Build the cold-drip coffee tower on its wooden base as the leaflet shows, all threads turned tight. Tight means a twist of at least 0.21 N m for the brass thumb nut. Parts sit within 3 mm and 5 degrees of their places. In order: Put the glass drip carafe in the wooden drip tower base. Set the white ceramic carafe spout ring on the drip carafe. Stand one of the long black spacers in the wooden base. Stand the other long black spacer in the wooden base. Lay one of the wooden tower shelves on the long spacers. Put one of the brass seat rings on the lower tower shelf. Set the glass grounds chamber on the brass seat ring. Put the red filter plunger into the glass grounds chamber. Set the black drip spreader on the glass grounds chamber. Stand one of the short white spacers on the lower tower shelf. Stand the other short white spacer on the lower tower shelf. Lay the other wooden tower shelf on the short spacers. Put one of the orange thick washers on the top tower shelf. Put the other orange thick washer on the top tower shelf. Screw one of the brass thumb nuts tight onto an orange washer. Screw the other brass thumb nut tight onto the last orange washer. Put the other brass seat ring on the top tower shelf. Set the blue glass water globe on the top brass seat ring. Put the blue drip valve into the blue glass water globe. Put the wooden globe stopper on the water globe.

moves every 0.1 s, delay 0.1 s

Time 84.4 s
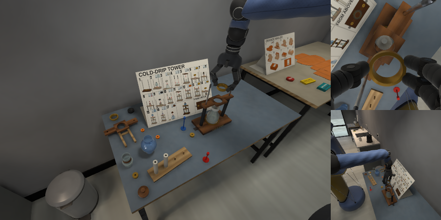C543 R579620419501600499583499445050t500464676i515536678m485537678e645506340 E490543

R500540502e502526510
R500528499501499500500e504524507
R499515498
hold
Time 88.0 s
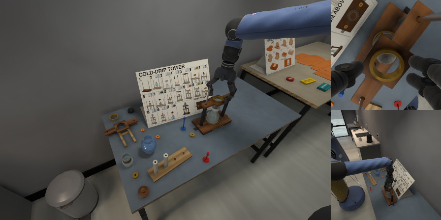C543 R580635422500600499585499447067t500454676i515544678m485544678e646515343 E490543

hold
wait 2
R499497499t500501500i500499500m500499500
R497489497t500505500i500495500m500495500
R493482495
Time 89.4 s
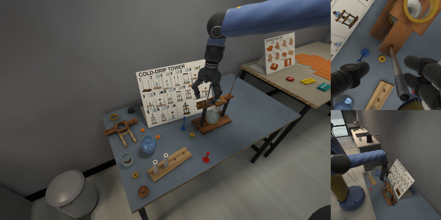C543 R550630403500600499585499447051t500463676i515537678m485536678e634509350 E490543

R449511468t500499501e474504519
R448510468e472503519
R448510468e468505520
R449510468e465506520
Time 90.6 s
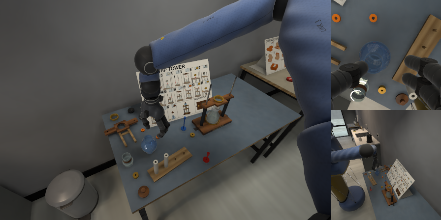C543 R483646363500600500585500447054t500461677i515538679m485537678e577515374 E490543

R451518469e444517508
R452519470
R458520474
R467521479
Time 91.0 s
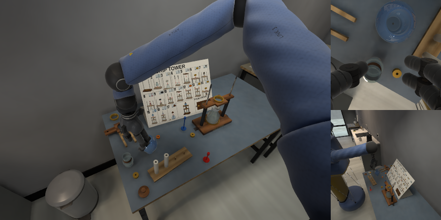C543 R463655350500600499585499447054t500461677i515538678m485537678e553523377 E490543

R479519486
R489516492501500500500
R495508497
R498502498
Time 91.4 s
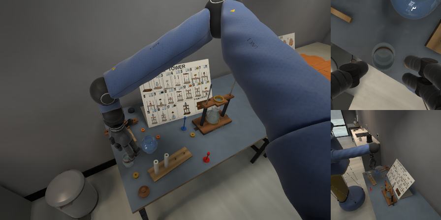C543 R455663345501600500585500447054t500461677i515538678m485537678e544528377 E490543

hold
hold
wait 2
R500499500
hold
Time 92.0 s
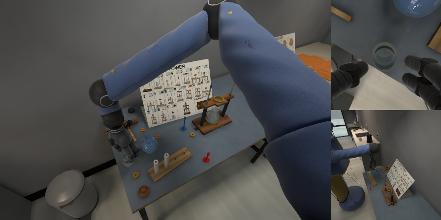C543 R455663345500600500585500447054t500461677i515538678m485537678e545529378 E490543

hold
hold
R498510501
R496519503e495514502
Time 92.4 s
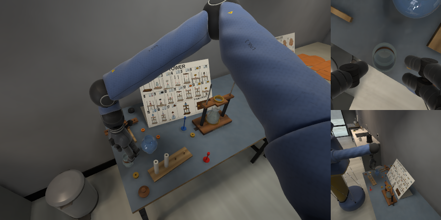C543 R455665345500600500585500447054t500461677i515538678m485537678e544530378 E490543

R496521503e495514502
R498517500500500500500
R500510499
R500502499
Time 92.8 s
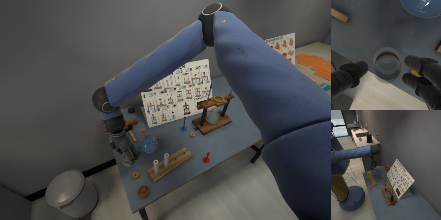C543 R454673346500600500585500447054t500461677i515538678m485537678e542535378 E490543

hold
hold
Rt500505500i500496500m500496500
Rm500495500
Rt500505500i500496500
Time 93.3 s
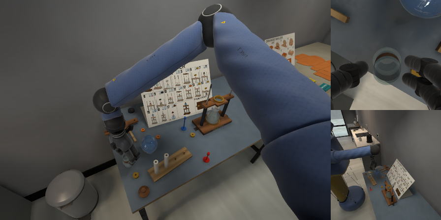C543 R454672346500600500585500447050t500463677i515536678m485536678e542535378 E490543

Rt500505500i500496500m500495500
Rt500505500i500496500m500496500
Rt500505500i500496500m500496500
Rt500505500i500496500m500496500
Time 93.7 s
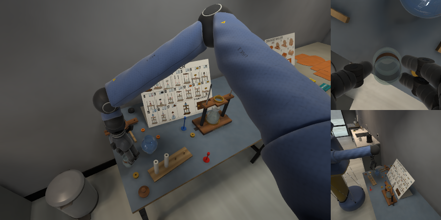C543 R454672346500600500585500447039t500469677i515532678m485531678e542535378 E490543

Rt500500499i500496500m500501500
Ri500496500m500501500
Rt500504499i500499500m500498500
Rt500509498i500498499m500494499
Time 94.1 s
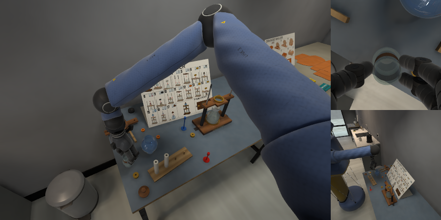C543 R454672346500600500585500447038t500469676i515529678m485531678e542535378 E490543

Rm500495499
R499498499t500506499
R500488499t500506499i500496499m500495499
R501476500t500507498i500495499m500494498
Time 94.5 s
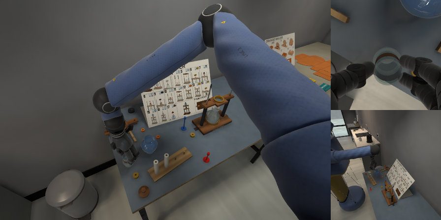C543 R454671346500600500585500447035t500472677i515530678m485531678e543534378 E490543

R506461503m500493498
R513450506t500508498e524465495
R521445512i500494498m500492498e535459493
R528447516t500510497i500493498m500491498
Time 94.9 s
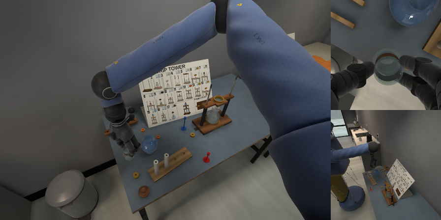C543 R460651349500600500585500447035t500472677i515529678m485530678e553519376 E490543

R533449520
R537452522
R539455523e553472486
R541457524e552474483
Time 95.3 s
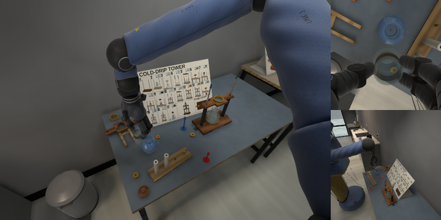C543 R476631359499600500585501447034t500472676i515529677m485530678e575505371 E490543

R542459525e552478482
R543461525e551480480
R544462526e549483479
R544463526e547486478
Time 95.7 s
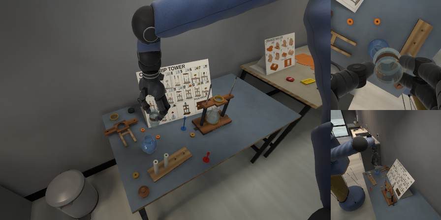C543 R495613370499600500585501447034t500472676i515529677m485530678e598496362 E490543

R545465526e543488478
R546466526e541489477
R547466527e539491477
R547467527e535492477
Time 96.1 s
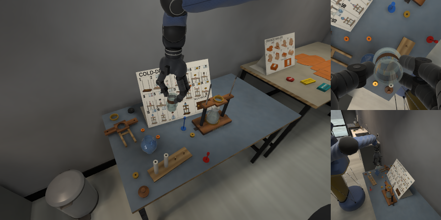C543 R515599382499600500585501447034t500472676i515529677m485530678e617491351 E490543

R548469528e532494478
R548471529e529495479
R549473529e526497481
R550477529e522496482
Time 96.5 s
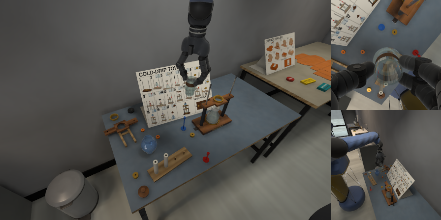C543 R536586395499600500585501447034t500472676i515529677m485530678e630488342 E490543

R551482529e514482477
R550487530e507475476
R548494528e508488484
R546504527e511504494
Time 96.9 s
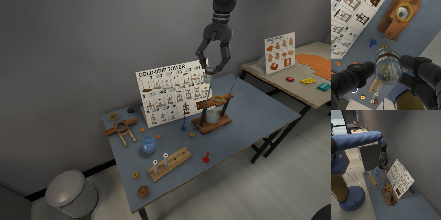C543 R558581408499600500585500447034t500472676i515529677m485530678e636481333 E490543

R542516525e512513500
R536527521e511518504
R528539516e510523508
R522548512e511528511
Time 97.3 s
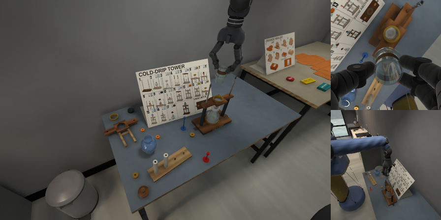C543 R574592418499600499585500447034t500472676i515529677m485530678e640488333 E490543

R514553507e512534513
R508552503e509533512
R503541501e506525509
R500526499e503517507
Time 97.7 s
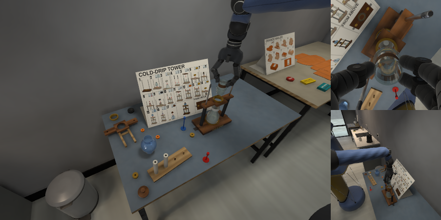C543 R579614421500600499585500447034t500472676i515529677m485530678e644500338 E490543

R498511498e501508504
hold
hold
hold
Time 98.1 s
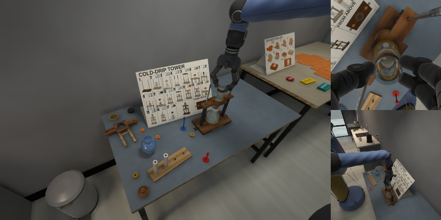C543 R579618421500600500585500447034t500472676i515529677m485530678e644502338 E490543

hold
R500500501
R500501502499500500500
R499502502
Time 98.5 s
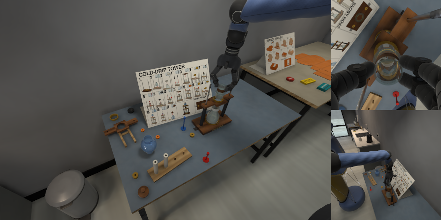C543 R579618421500600499585500447034t500472676i515529677m485530678e644502339 E490543

R499503501
R499503500
R499503499
R499503499
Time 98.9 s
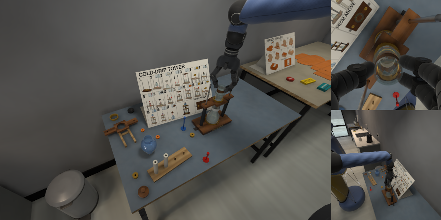C543 R579621422500600499585499447034t500472676i515529677m485530678e643503340 E490543

R499503498
R499501498
R499499499
hold
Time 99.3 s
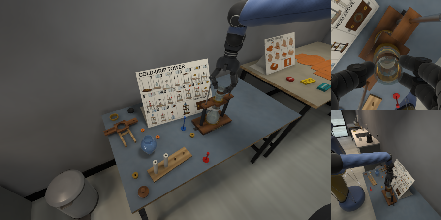C543 R579622422500600499585499447034t500472676i515529677m485530678e643504340 E490543

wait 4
R499497498
hold
hold
hold
R499503499
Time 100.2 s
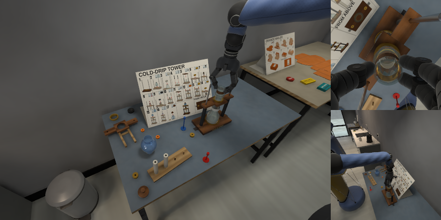C543 R579622422500600499585499447034t500472676i515529677m485530678e643504340 E490543

R499507499
R499510498
R499510498
R499509498
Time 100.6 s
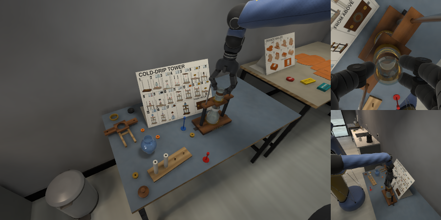C543 R579626422500600499585499447034t500472676i515529677m485530678e643506341 E490543

R499507499
R499503499
hold
hold
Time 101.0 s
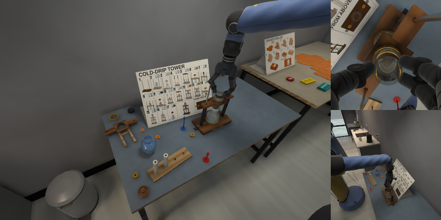C543 R579629422500600499585499447034t500472676i515529677m485530678e643507342 E490543

Rt500507498i500495499m500493498
Rt500502500i500498500m500498500
Rt500499500i500501500m500501500
Rt500498500i500502500m500502500
Rt500497500i500504500m500503500
Rt500496500i500504500m500504500
Rt500492500i500507500m500506500
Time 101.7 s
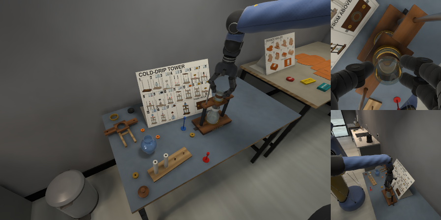C543 R579629422500600499585499447040t500469677i515532678m485533678e643507342 E490543

Ri500504500m500503500
hold
hold
hold
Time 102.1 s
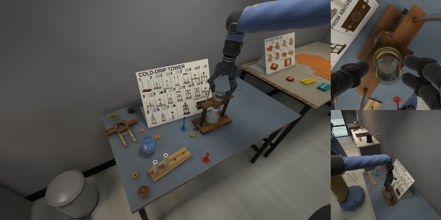C543 R579629422500600499585499447052t500462677i515536678m485537678e643507342 E490543

hold
R500497498
R500490498
R499480499e498491497
R498465498e498484494
R497453496e499481491
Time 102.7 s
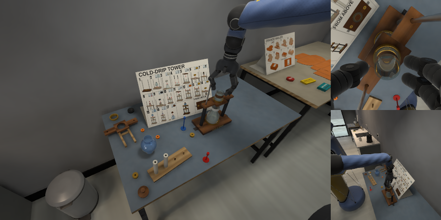C543 R579621421500600499585500447052t500462677i515536678m485537678e643503339 E490543

R496451491e501481489
R495457485e502484488
R494468480e505489489
R492480474e508494489
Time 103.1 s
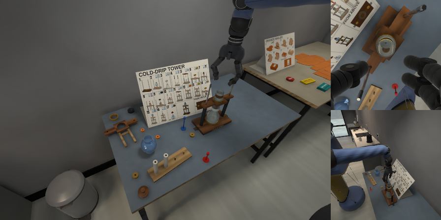C543 R578603416500600500585500447052t500462677i515536678m485537678e645495334 E490543

R489494466e512500489
R487506459e515507489
R486519454e516512491
R485529451e517517494
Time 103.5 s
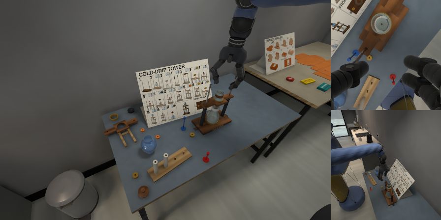C543 R573605400500600500585500447052t500462677i515536678m485537678e651496329 E490543

R484536451e515519497
R485539453e513520499
R486541455e510520502
R486542456500500501500e508522504
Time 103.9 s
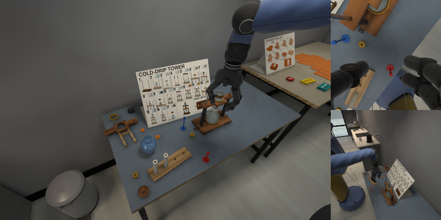C543 R567623379501600500585499447052t500462677i515536678m485537678e655504329 E490543

R487544457e506523506
R488545459e501525510
R488547463e499525513
R489550466e496527516
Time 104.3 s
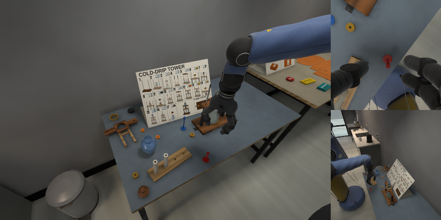C543 R561643362500600500585500447052t500462677i515536678m485537678e655513334 E490543

R492549473e495528516
R494545480
R496534488e502532508
R499522494e507532502
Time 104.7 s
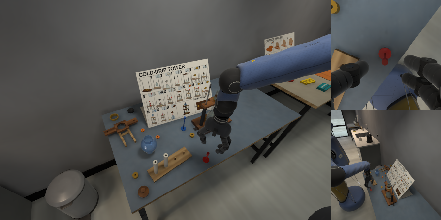C543 R559663353500600500585500447052t500462677i515536678m485537678e652524342 E490543

R500510498e508521498
R500502499
hold
hold
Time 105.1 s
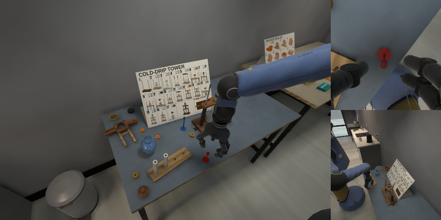C543 R559666353500600500585500447052t500462677i515536678m485537678e653529342 E490543

R497507501t500509500i500492501m500491500e504515500
R496515503t500513500i500489501m500488500e502526503
R497518502t500512500i500488500m500488500e503530502
R499515500t500503499i500497499m500497499e506530498
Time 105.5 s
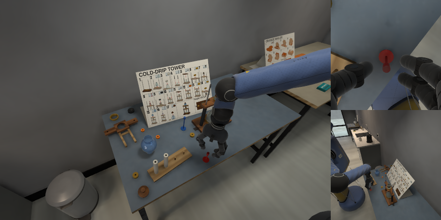C543 R558671354500600499585500447032t500473677i515527679m485527678e653537343 E490543

R500508498501501500500t500506498i500495498m500494498e505519497
Rt500503499i500498499m500498499e504507497
R498498499t500506499i500495500m500496500
Rt500507498i500494499m500495499
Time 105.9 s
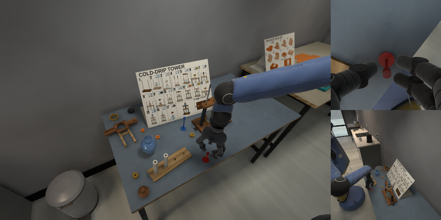C543 R558674354500600500584500447023t500477676i515523677m485523677e654542343 E490543

Rt500508498i500494499m500494499
Rt500496502i500501501m500501501
Rt500500502i500498501m500498501
Rt500500502
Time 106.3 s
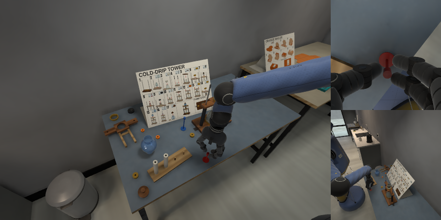C543 R558674354500600500584500447018t500479676i515520678m485520678e654542343 E490543

Ri500496501m500496501
Rt500504500i500496500m500496500
Rt500504500i500495500m500496500
Rt500504500i500495500m500495500
